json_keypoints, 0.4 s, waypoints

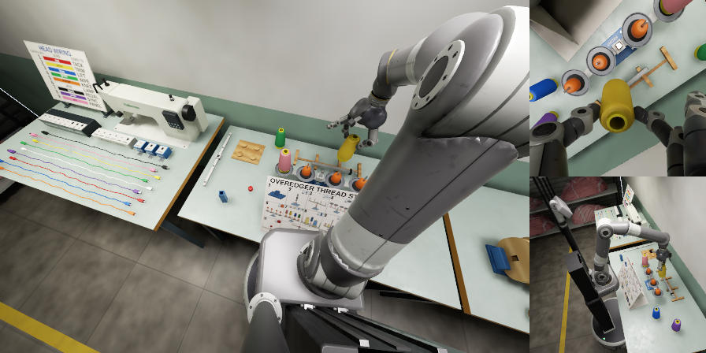R 526 -148 1037, 3 -2 -100, 81 59 1, 44, tips 0 -36 176, 30 105 172, 0 31 178, -30 99 175. Base. Camera 8 162 1567, 51 4 -86, 9 -100 0
{"arm": {"points": [522.8, -146.5, 1157.4, 500.3, -167.2, 1037.0, 552.1, -129.6, 1037.9], "thumb": [0.0, -36.0, 175.9], "index": [30.3, 105.5, 171.9], "middle": [0.0, 31.4, 177.7], "ring": [-30.3, 99.4, 174.9]}, "base": [0.0, 0.0, 0.000]}

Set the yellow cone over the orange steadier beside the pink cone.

{"arm": {"points": [487.7, -3.1, 1188.7, 467.2, -18.6, 1068.8, 511.7, 4.8, 1068.7], "thumb": [0.0, -23.4, 173.0], "index": [30.3, 109.2, 169.1], "middle": [0.0, 14.2, 172.3], "ring": [-30.3, 99.1, 175.0]}, "base": [0.1, 0.0, 0.000]}
